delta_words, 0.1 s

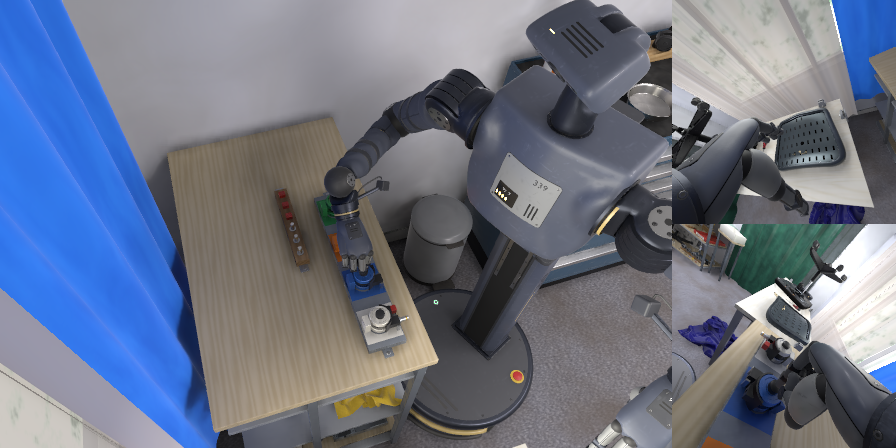R 64 1108 647, 6 98 -19, 29 -20 -94, 0, tips 21 44 81, 17 49 125, 6 44 75, -10 41 67, -22 39 60. L 405 800 189, 0 100 0, 75 0 66, 96, tips 15 12 123, 21 -106 124, 4 -106 125, -13 -107 122, -28 -104 102. Base. Camera 1199, 0 82 57, 100 0 0

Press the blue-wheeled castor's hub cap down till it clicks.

R right 1 up 12 near 1 tipaway 0t500500500i500498500m500500500r500500500l500500500 L right 1 up 1 tipaway 0 B500500500
